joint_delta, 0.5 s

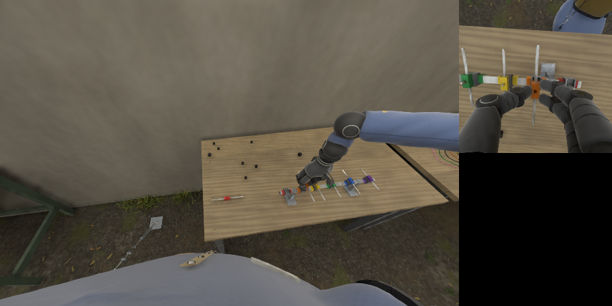R joints 97 57 -116 128 -72 -9 52, 558 -314 155, 0 0 -100, -29 96 0, 11, tips 0 -18 176, 15 16 178, -15 17 178. Torso joints 863. Base. Camera 132 4 834, 63 10 -77, 16 -99 -1

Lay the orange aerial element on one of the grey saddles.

R495497499497503496500489t500508497i500493498m500494498 B500500500
